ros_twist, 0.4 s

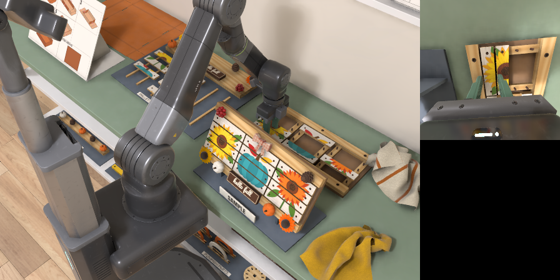R 546 26 49, 0 -1 -100, 99 14 0, 34. Base. Camera -300 -776 1229, 40 55 -73, 79 -61 -2

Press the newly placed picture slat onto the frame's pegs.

twist: {linear: {x: -0.001, y: 0.000, z: -0.007}, angular: {x: 0.00, y: 0.00, z: 0.00}}
gripper: {position: 0.014}
cmd_vel: {linear: {x: 0.000, y: 0.000}, angular: {z: 0.000}}
